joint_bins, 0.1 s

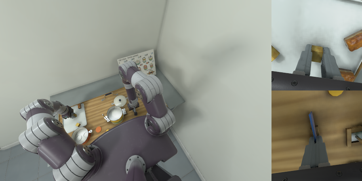R joints -8 43 46 104 1 -13 10, 299 -156 39, 0 0 -100, 4 100 0, 2. L joints 22 64 30 54 0 31 -116, 496 368 37, 0 0 -100, 100 -6 0, 23. Torso joints 829. Base. Camera 5 -30 890, 47 -24 -85, -45 -89 0

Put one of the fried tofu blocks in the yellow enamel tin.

128 125 128 131 128 129 128 0 128 128 128 128 128 128 128 61 128 128 128 128
